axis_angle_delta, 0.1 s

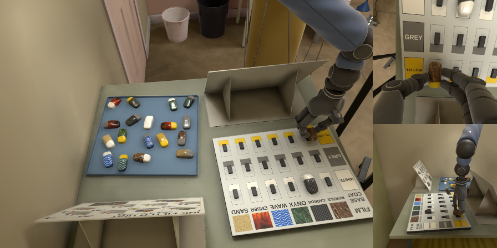R 761 -110 71, -1 -5 -100, 9 -100 5, 23, tips 0 -23 176, 15 22 178, -15 23 178. Base. Camera 1342 -519 886, -61 -4 -79, 2 100 -6

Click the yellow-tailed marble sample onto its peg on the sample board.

position: 0.0 0.0 -0.7; rotation: 0.57 -0.09 -0.81 0.1; gripper: 0.8; thumb: 0.0 2.6 -1.1; index: 0.0 -2.1 -0.8; middle: 0.0 -2.1 -0.8
base: 0.0 0.0 0.0
